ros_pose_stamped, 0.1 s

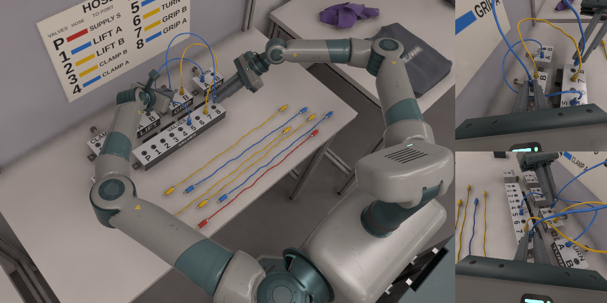R 696 -162 936, 27 68 -68, 93 -37 0, 13. L 814 -38 937, 28 -69 -67, -93 -37 0, 13. Base. Camera 91 460 2038, 33 -39 -86, -66 -74 9
right_pose: {position: {x: 0.6960, y: -0.1623, z: 0.9361}, orientation: {x: -0.760, y: -0.513, z: -0.331, w: 0.225}}
right_gripper: {position: 0.0127}
left_pose: {position: {x: 0.8136, y: -0.0383, z: 0.9366}, orientation: {x: 0.757, y: -0.511, z: 0.339, w: 0.227}}
left_gripper: {position: 0.0127}
base: {forward: 0.0000, left: 0.0000, turn_left: 0.000}

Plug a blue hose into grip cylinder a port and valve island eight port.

right_pose: {position: {x: 0.6955, y: -0.1606, z: 0.9368}, orientation: {x: -0.760, y: -0.513, z: -0.331, w: 0.225}}
right_gripper: {position: 0.0000}
left_pose: {position: {x: 0.8128, y: -0.0372, z: 0.9363}, orientation: {x: 0.757, y: -0.511, z: 0.339, w: 0.227}}
left_gripper: {position: 0.0000}
base: {forward: 0.0002, left: 0.0000, turn_left: 0.000}
